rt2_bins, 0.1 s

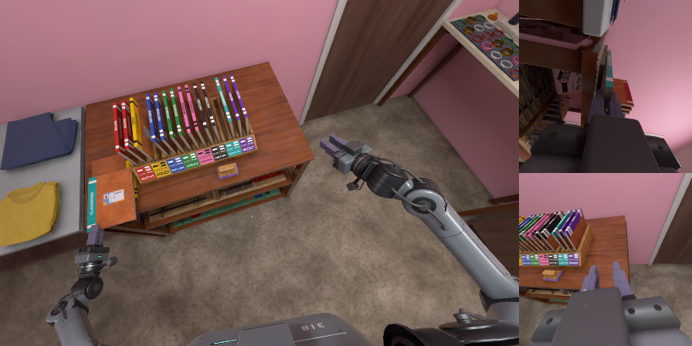R 496 -274 256, 84 33 -43, 37 -93 0, 28. L 369 614 22, 100 1 -1, 1 0 100, 12. Base. Camera 215 -8 790, 36 -5 -93, -14 -99 0

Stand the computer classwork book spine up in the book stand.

0 128 128 128 128 128 128 180 131 127 144 129 125 129 255 128 128 128
